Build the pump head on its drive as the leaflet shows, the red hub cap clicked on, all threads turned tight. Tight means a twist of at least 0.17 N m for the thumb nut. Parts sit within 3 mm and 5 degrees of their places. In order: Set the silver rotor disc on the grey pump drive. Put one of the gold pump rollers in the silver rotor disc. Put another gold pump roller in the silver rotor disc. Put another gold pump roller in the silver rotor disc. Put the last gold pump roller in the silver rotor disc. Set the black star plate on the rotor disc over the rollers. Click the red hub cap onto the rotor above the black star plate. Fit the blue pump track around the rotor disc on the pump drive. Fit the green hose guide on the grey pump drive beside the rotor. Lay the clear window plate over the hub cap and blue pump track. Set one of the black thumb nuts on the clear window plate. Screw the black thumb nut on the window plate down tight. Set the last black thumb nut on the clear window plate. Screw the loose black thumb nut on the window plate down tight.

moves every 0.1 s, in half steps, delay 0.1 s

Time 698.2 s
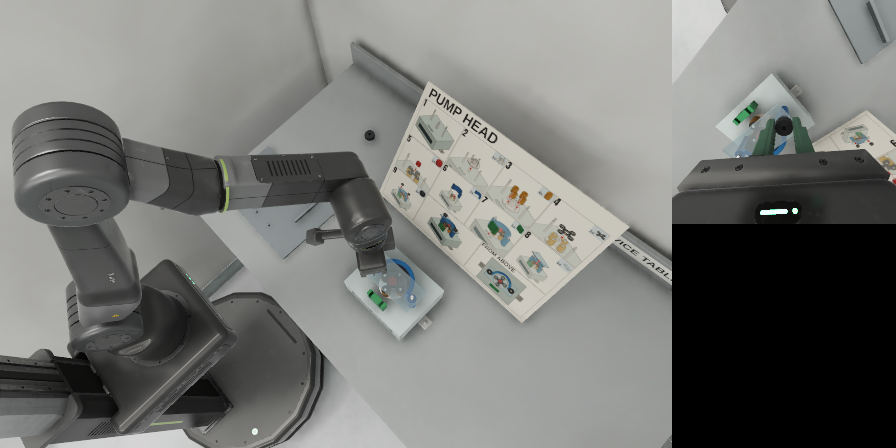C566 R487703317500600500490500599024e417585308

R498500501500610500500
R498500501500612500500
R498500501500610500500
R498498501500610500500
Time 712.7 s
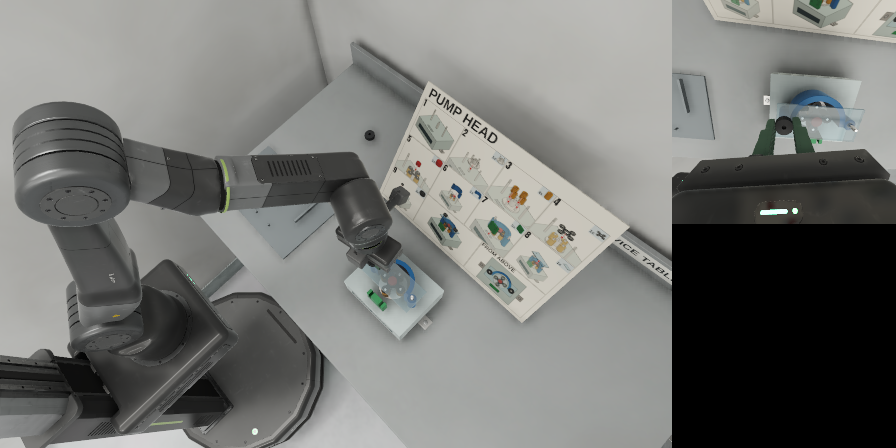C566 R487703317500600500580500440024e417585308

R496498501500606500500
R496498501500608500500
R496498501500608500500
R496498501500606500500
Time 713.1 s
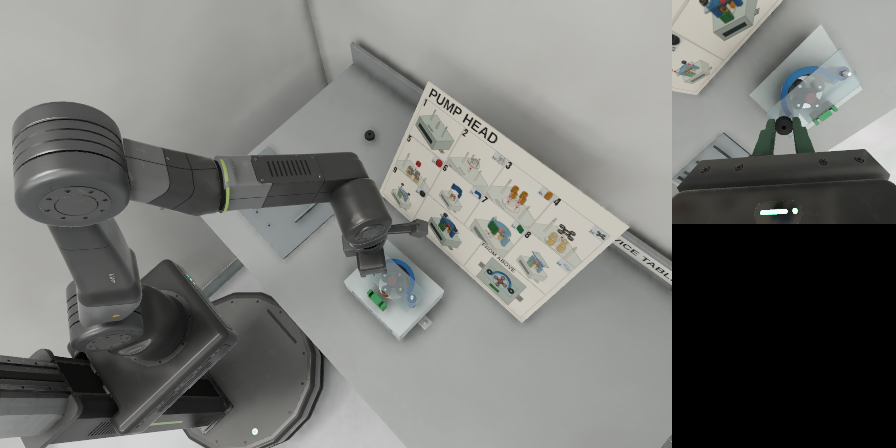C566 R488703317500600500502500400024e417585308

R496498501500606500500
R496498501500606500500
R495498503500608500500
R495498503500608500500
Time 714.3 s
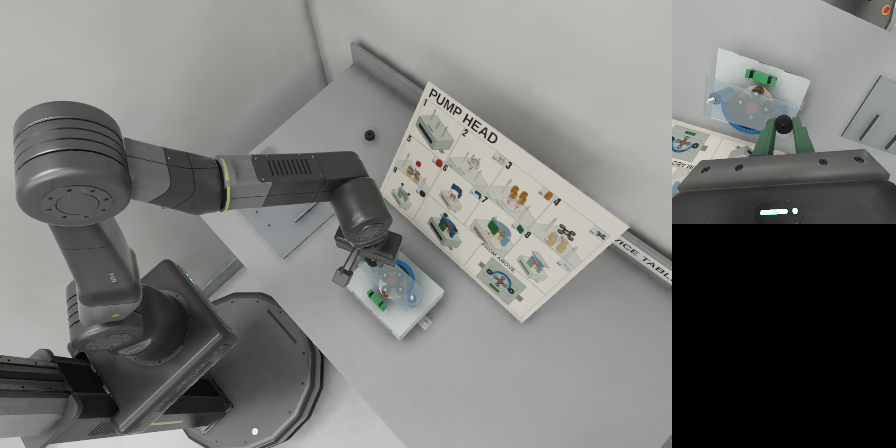C566 R488703317500600500408500538024e417585309

R496498499500500500512
hold
hold
hold
hold
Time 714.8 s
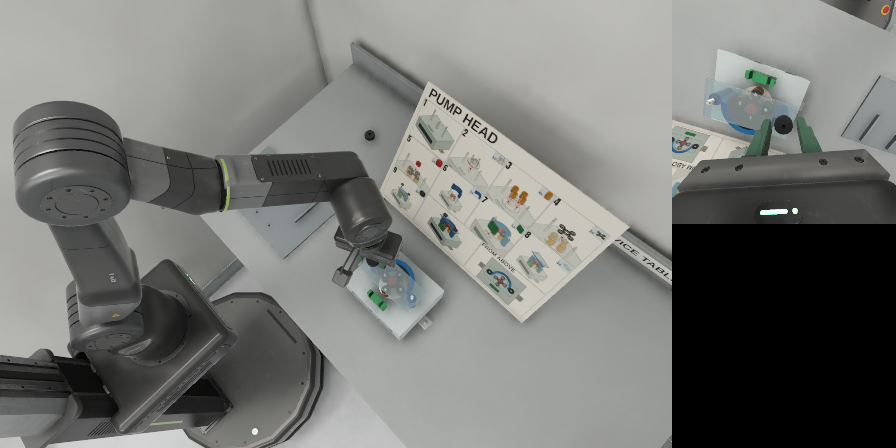C566 R487703317500600500408500538036e417585309

hold
R497476503
R497458510500498500500
R496464532500490500500
R495486557500478500500
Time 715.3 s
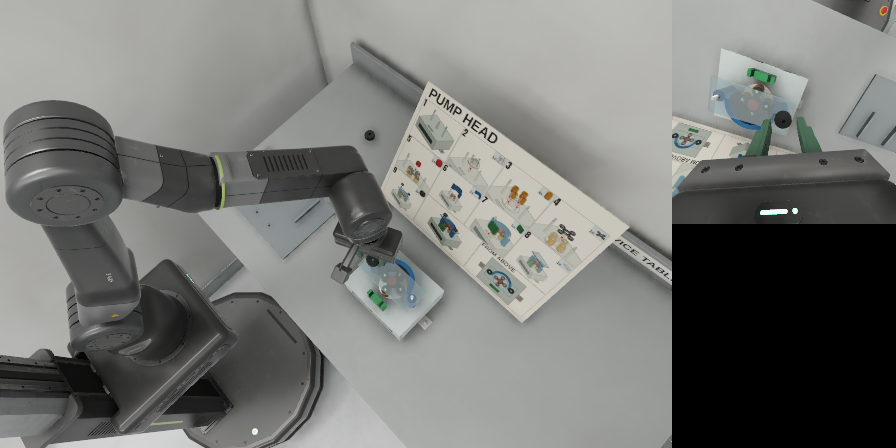C566 R487699318500600500407500538036e415584308

R496502576500470500500
R498510584500466500503
R497512588502462501500
R495512588502462501500
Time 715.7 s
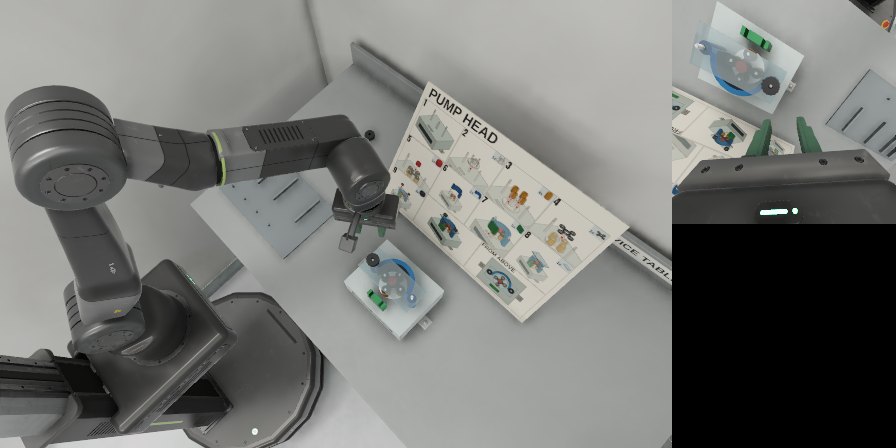C566 R487698333500600499402500518036e414585315

R496512586501464498500
R496512586501464498500
R497512588502462501500
R497512586502462501500
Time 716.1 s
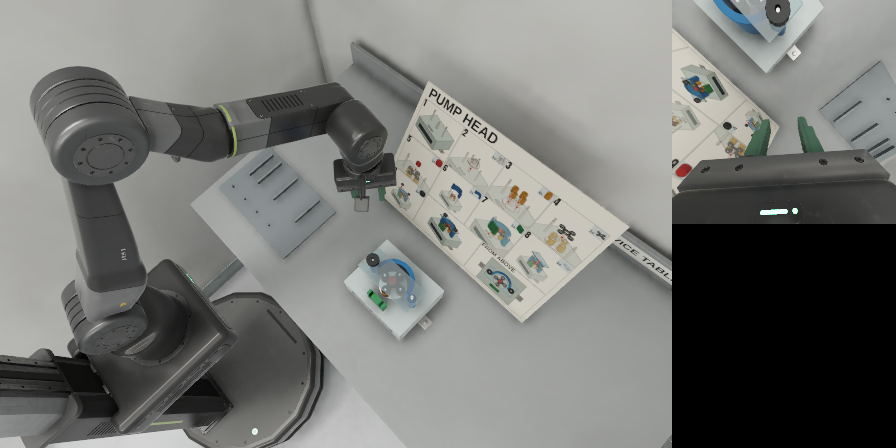C566 R486701353500600499401500490039e416589324

R496512586500462500500
R496512586501464498500
R497514586502464501500
R497512586502462501503
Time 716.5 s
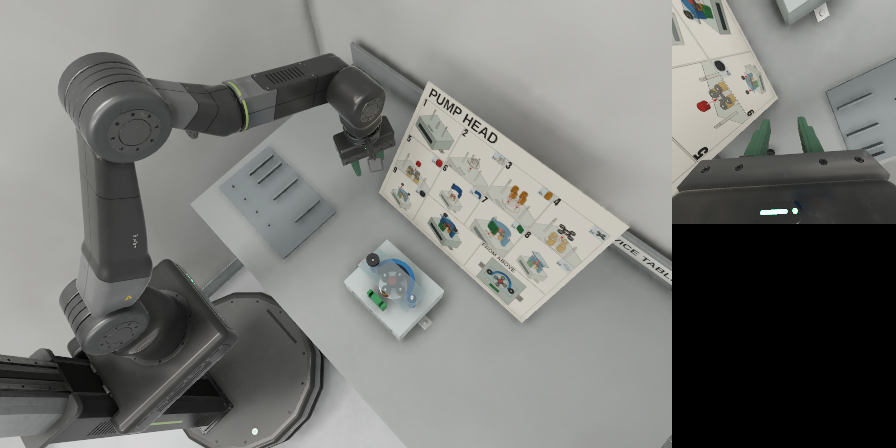C566 R486704370500600499406500465039e418595335

R497512586500462500500
R496514586500464500500
R496522584502464499500
R496530578502464499500
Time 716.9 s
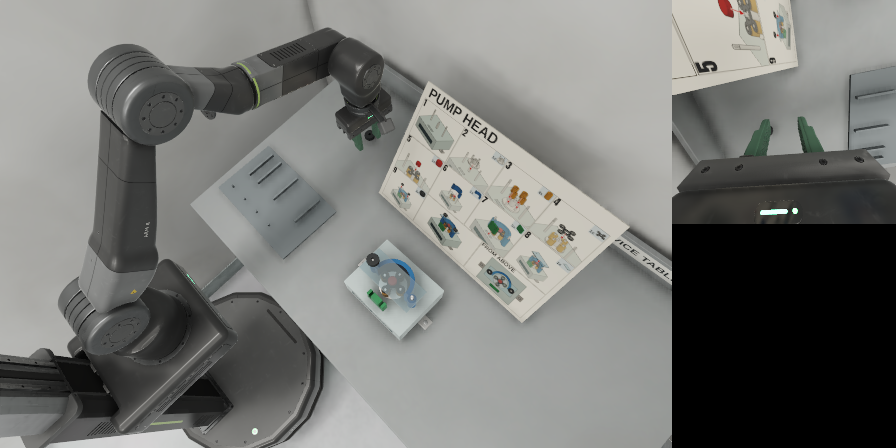C566 R486707389500600499420499440039e419603346

R497540565500466500500
R499548549500470500500
R498552531502474501500
R498548514502480501500
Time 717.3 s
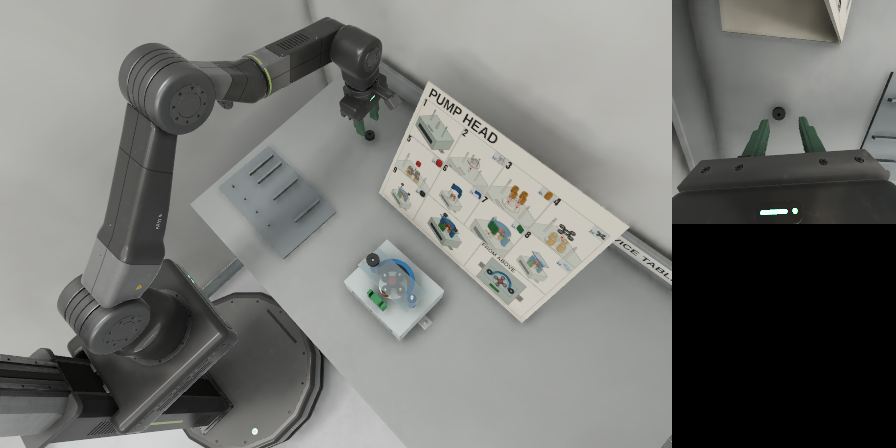C566 R485715405500600499438499421042e421613356

R499532504501488498500
R500514500501496498500
hold
R499500498
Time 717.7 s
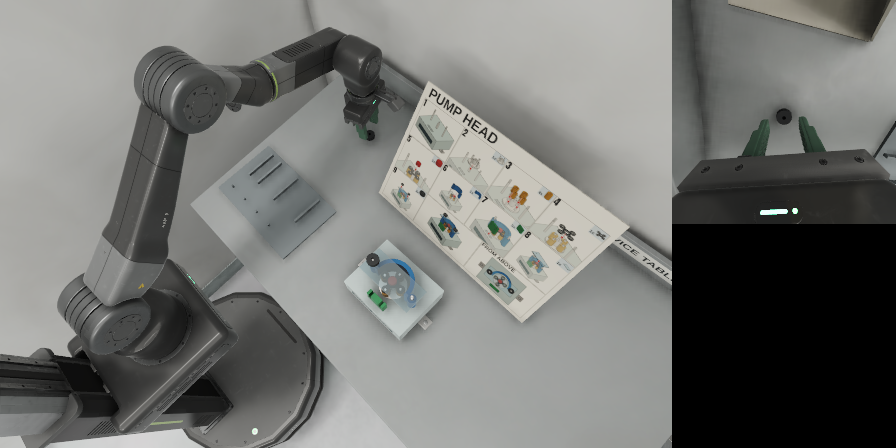C566 R485724408500600500449500414042e423618358

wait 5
R501498498
hold
hold
R499498498
hold
R499500498
R499514498
R498528499
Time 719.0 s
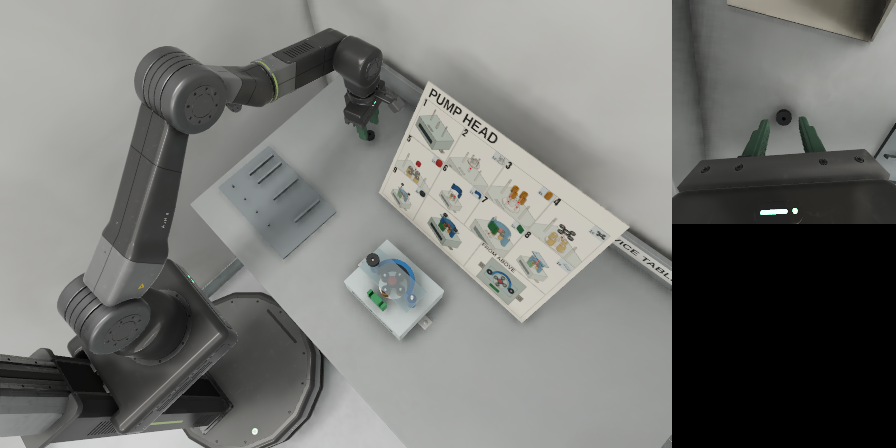C566 R485724408500600500449500414042e423618358

R500532500
R500528500
R499518498
hold
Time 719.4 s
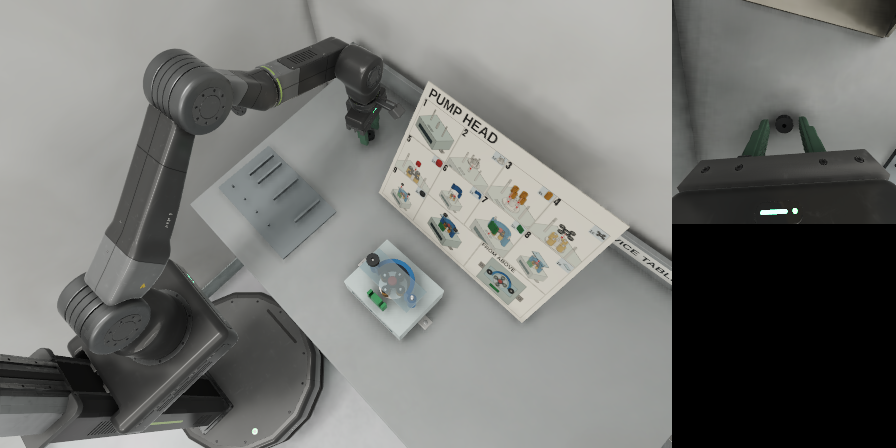C566 R485731408500600500449500414042e424621360

hold
R498498499500500500460
R498498499500500500460
R500498500500500500460
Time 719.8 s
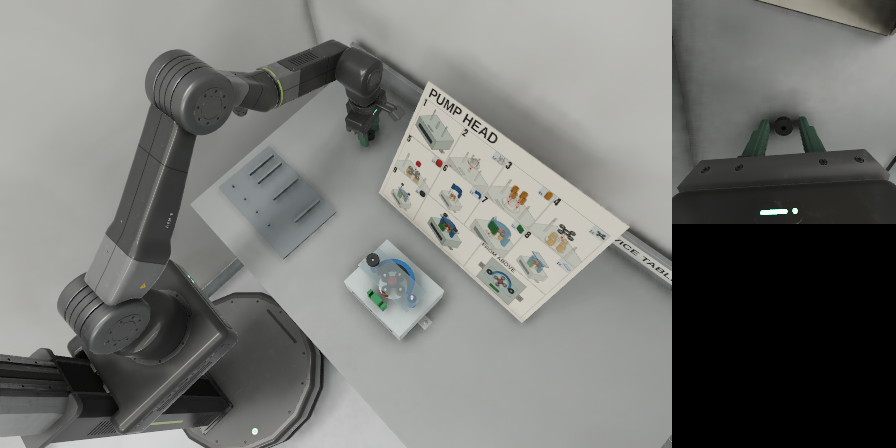C566 R485732408500600500449500414042e424622360

R501498498500500500465
hold
R499498498
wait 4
R499472496500496500500
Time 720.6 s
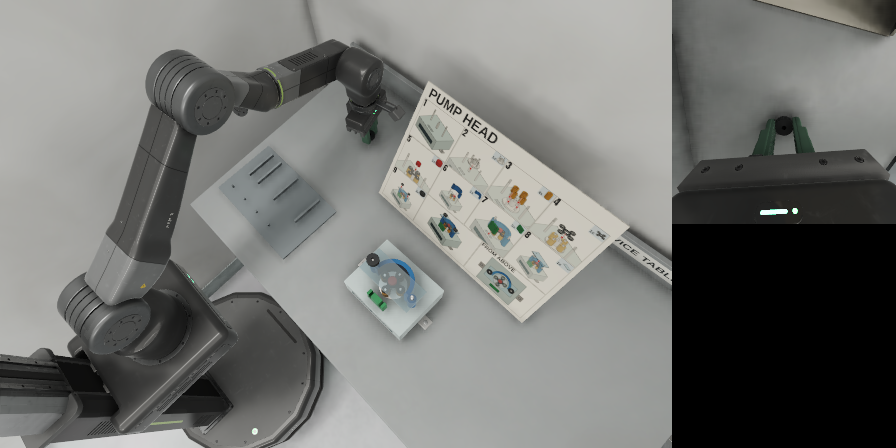C566 R485732408500600499449500414024e424622360

R501444488500490500500
R505428466502480501500
R509430442500470500500
R513442423500464500500
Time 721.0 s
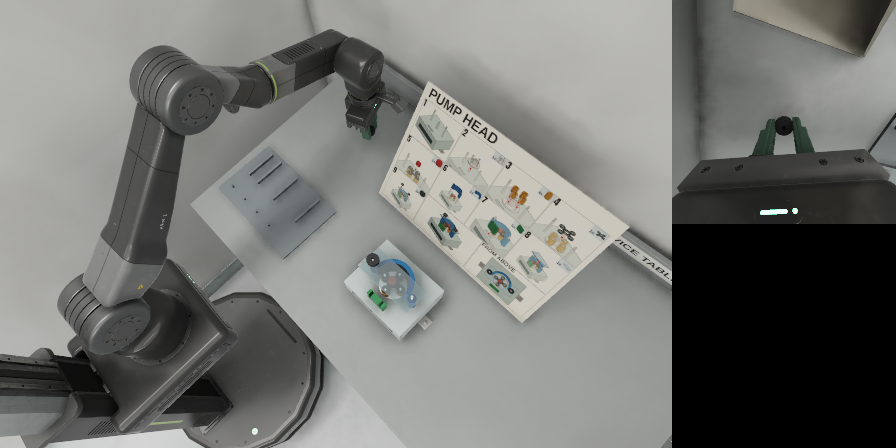C566 R486720403500600500459500409024e423615356

R513456412500462500500
R515470407500462500500
R515476405498462499500
R518480403498462499500
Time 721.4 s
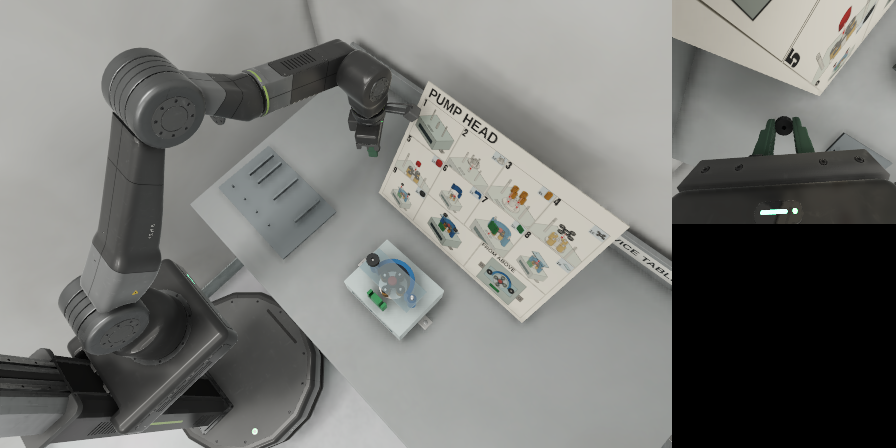C566 R490712384500600501486501401024e422604344

R518480403500464500500
R516480403500464500500
R516478403498462499500
R516478403498462499500
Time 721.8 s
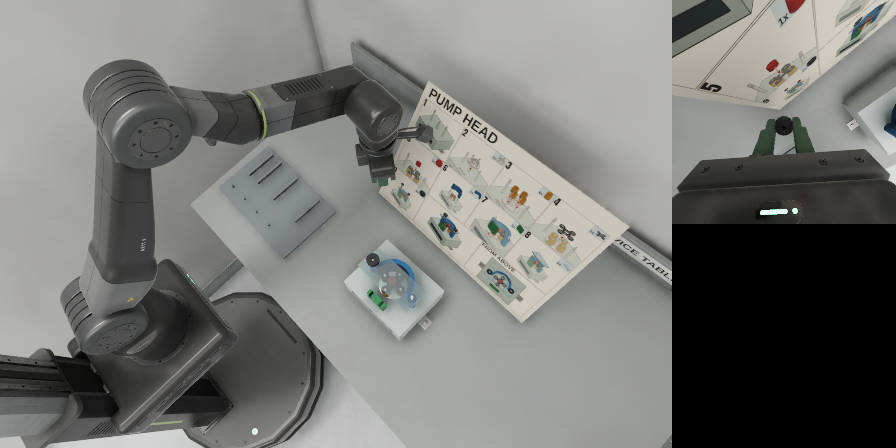C566 R494708363500600501514501401024e423598333

R515480405500462500500
R515480405500462500500
R516480403498462499500
R516478403498462499500
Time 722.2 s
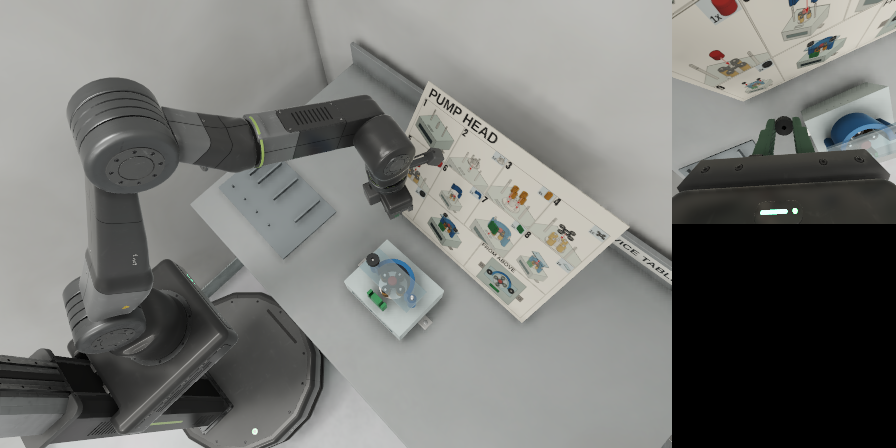C566 R497704345500600501539501408024e423593322

R515478405498464499500
R515478405500464500500
R515480405500462500500
R515480407498462499500
